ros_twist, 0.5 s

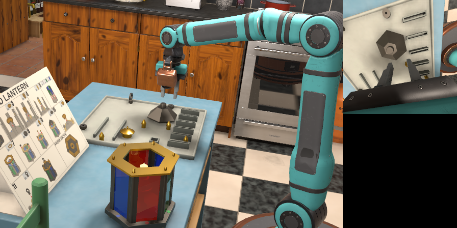R 443 -440 124, 0 2 -100, -93 38 0, 37. Camera 789 1118 731, -21 -89 -39, -98 19 8

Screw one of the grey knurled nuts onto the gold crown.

twist: {linear: {x: -0.063, y: -0.202, z: -0.077}, angular: {x: -0.01, y: 0.01, z: 0.03}}
gripper: {position: 0.037}
